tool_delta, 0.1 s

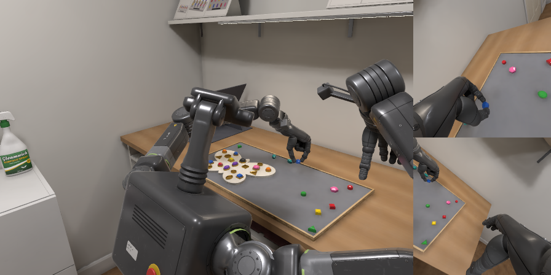R 353 317 597, 0 100 0, 77 0 63, 96, tips 15 -12 123, 21 106 124, 4 106 125, -13 107 122, -28 104 102. L 302 483 988, 1 100 1, -99 1 -11, 5, tips 15 -32 124, 16 -60 125, 6 -44 65, -10 -42 58, -22 -41 53. Base. Camera 561, -2 36 93, 100 6 0

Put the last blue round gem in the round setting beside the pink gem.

R500499499 L459545500499501498495t500495499i500505498m500500500r500500500l500500500
